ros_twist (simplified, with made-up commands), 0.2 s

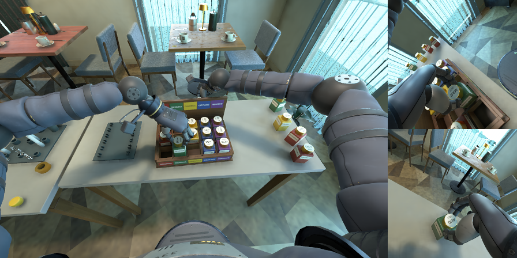R 692 -88 88, 8 18 -98, 100 -1 8, 37, tips 15 20 124, 24 73 126, 6 73 126, -10 40 66, -21 39 59. L 426 24 124, 3 -2 -100, 23 97 -1, 29, tips 16 -24 124, 24 -68 125, 7 -69 126, -10 -42 56, -22 -42 51. Base. Head -5 51. Camera 126 -6 551, 63 -5 -78, -9 -100 0

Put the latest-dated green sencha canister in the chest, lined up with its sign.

right_twist: {linear: {x: -0.001, y: 0.002, z: -0.011}, angular: {x: 0.00, y: 0.00, z: 0.00}}
right_gripper: {position: 0.029}
right_thumb: {thumb_x: 0.000, thumb_y: 0.009, thumb_z: 0.000}
right_index: {index_x: 0.000, index_y: -0.014, index_z: 0.000}
right_middle: {middle_x: 0.000, middle_y: -0.014, middle_z: 0.000}
right_ring: {ring_x: 0.000, ring_y: 0.000, ring_z: 0.000}
right_little: {little_x: 0.000, little_y: 0.000, little_z: 0.000}
left_twist: {linear: {x: 0.001, y: 0.000, z: -0.088}, angular: {x: 0.00, y: 0.00, z: 0.00}}
left_gripper: {position: 0.014}
left_thumb: {thumb_x: 0.000, thumb_y: 0.000, thumb_z: 0.000}
left_index: {index_x: 0.000, index_y: 0.000, index_z: 0.000}
left_middle: {middle_x: 0.000, middle_y: 0.000, middle_z: 0.000}
left_ring: {ring_x: 0.000, ring_y: 0.000, ring_z: 0.000}
left_little: {little_x: 0.000, little_y: 0.000, little_z: 0.000}
cmd_vel: {linear: {x: 0.000, y: 0.000}, angular: {z: 0.00}}
head: {pan: 0.00, tilt: 0.00}
